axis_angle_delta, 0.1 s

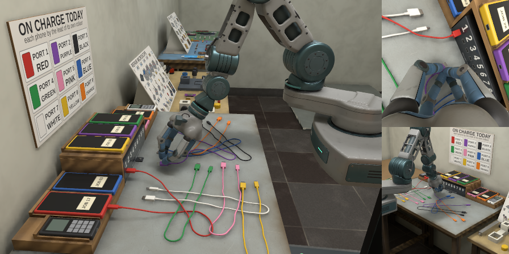R 608 41 41, 55 21 -80, 40 -92 3, 12, tips 0 -20 158, 6 0 156, 0 11 158, -7 0 156. Base. Camera 433 862 530, 11 -90 -42, -99 -12 0

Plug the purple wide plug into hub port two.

position: -0.1 0.0 -0.6; rotation: 0.10 0.82 -0.57 0.1; gripper: 0.0; thumb: 0.0 1.5 -0.7; index: -1.5 0.0 -0.9; middle: 0.0 -1.9 -1.1; ring: 1.4 0.0 -0.9
base: 0.0 0.0 0.0
